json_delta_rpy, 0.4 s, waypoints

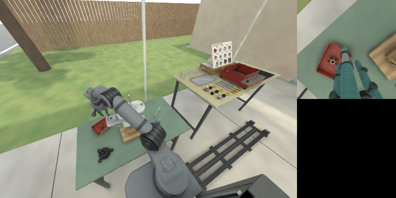R 707 214 159, 22 -7 -97, 4 -100 9, 44. Base. Camera 15 131 864, 66 -34 -67, -45 -89 0

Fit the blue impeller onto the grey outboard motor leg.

{"arm": {"position": {"x": -1.3, "y": -132.5, "z": 69.0}, "rotation": {"roll": 0.7, "pitch": 3.1, "yaw": 3.0}}, "base": {"forward": 0.0, "left": 0.1, "turn_left": 0.0}}
